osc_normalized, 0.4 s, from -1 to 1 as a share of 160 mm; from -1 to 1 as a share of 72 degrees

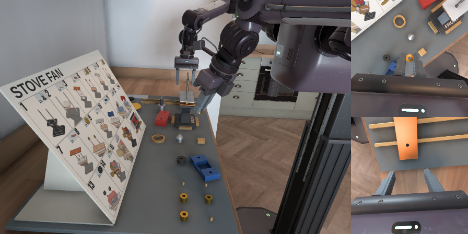R 455 -279 93, 0 0 -100, 100 -1 0, 62. L 428 200 154, 31 -28 -91, -67 -74 0, 14. Base. Camera 499 789 381, 0 -91 -40, -100 -2 5

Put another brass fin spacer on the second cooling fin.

[0.001, -0.003, -0.001, 0.000, 0.000, 0.000, -0.12, 0.056, -0.617, 0.291, -0.006, -0.013, 0.225, 1.00, 0.000, 0.000, 0.000]
